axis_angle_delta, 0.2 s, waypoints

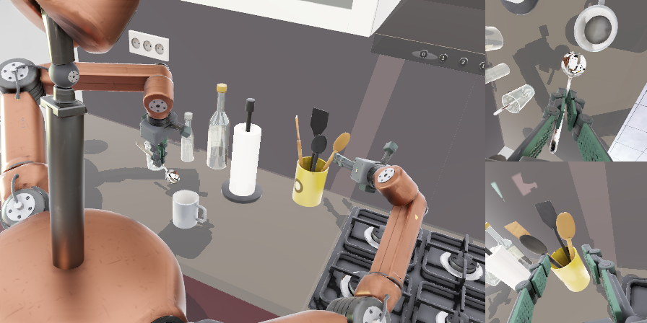R 872 -83 247, 59 75 -31, 73 -65 -20, 60. L 514 357 188, 22 28 -94, -95 -15 -27, 6. Camera -228 -565 897, 67 54 -51, 66 -74 8

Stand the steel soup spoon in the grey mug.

right position: 0.0 0.0 0.0; rotation: 0.57 0.11 0.82 0.1
left position: 1.1 -2.0 0.6; rotation: 0.45 0.28 -0.85 13.6; gripper: 0.0
